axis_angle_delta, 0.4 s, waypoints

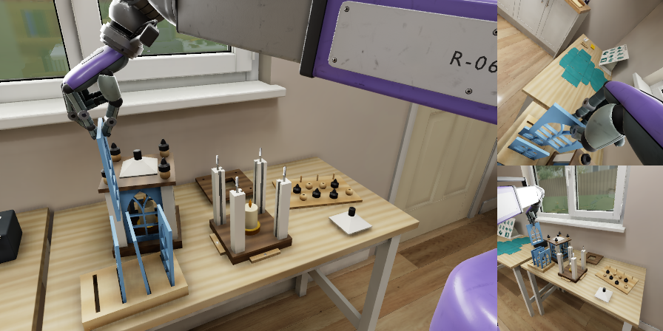R 585 460 362, 0 -3 -100, 0 100 -3, 0, tips 15 40 122, 24 55 121, 4 55 122, -8 28 70, -16 29 62. Base. Camera 20 427 550, 82 -35 -44, -38 -92 1

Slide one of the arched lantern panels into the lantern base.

position: 3.5 -9.4 3.0; rotation: 0.03 0.00 -1.00 25.2; gripper: 0.0; thumb: 0.4 2.4 -1.2; index: -0.3 -1.2 -0.4; middle: 0.1 -1.2 -0.7; ring: 0.0 0.0 -0.3; little: 0.1 0.0 0.2
base: 0.0 0.0 0.0
